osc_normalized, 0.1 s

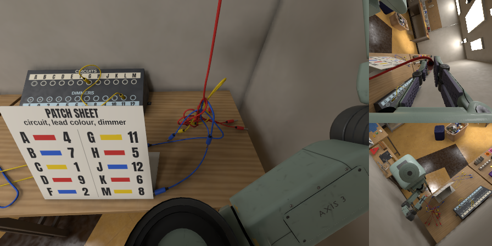R 513 -44 1388, -31 94 -12, 22 19 96, 15. Base. Head -2 47. Camera 236 -3 1312, 68 -2 -73, -4 -100 0

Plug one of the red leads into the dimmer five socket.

[-0.007, -0.012, 0.156, 0.061, 0.032, -0.024, 0.99, 0.000, 0.000, 0.000, 0.000, 0.000]
